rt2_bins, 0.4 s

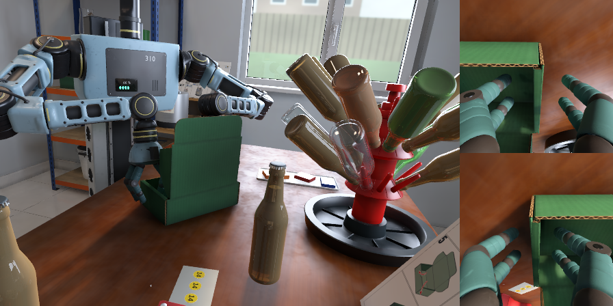R 416 -88 799, 24 0 -97, -2 100 0, 46, tips 19 -31 131, 19 31 131, -19 31 131, -19 -31 131. L 411 130 800, 24 1 -97, -2 100 0, 67, tips 18 42 131, 19 -41 131, -19 -42 131, -19 42 131. Base. Camera 1085 -387 1136, -74 61 -29, 61 79 7

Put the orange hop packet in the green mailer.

0 120 125 161 132 124 140 147 128 128 128 128 128 128 128 128 128 128 128 128 115 134 164 128 138 117 102 128 128 128 128 128 128 128 128 128 128 128 128 128 128 128
